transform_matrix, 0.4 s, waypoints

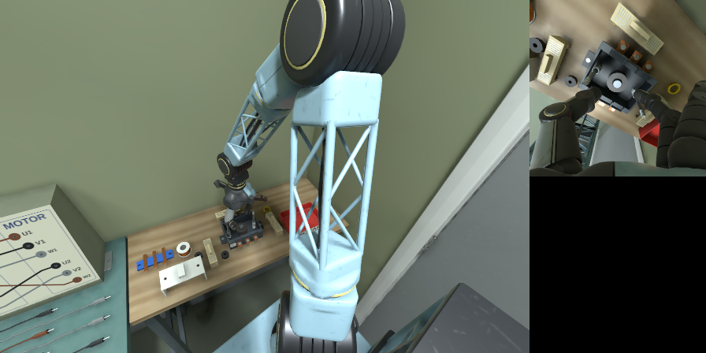R 509 -99 948, 1 0 -100, 35 -94 1, 56, tips 0 -41 176, 30 124 158, 0 38 178, -30 125 157. Camera 8 154 1647, 61 -44 -66, -59 -81 0
matrix: 0.937 0.349 0.014 0.509 0.349 -0.937 -0.001 -0.099 0.013 0.005 -1.000 0.948; gripper: 0.056; thumb: 0.000 -0.041 0.176; index: 0.030 0.124 0.158; middle: 0.000 0.038 0.178; ring: -0.030 0.125 0.157

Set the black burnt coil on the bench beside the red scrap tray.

matrix: 0.934 0.357 0.007 0.510 0.357 -0.934 0.003 -0.099 0.008 -0.001 -1.000 0.892; thumb: 0.000 -0.040 0.176; index: 0.030 0.125 0.157; ring: -0.030 0.124 0.157
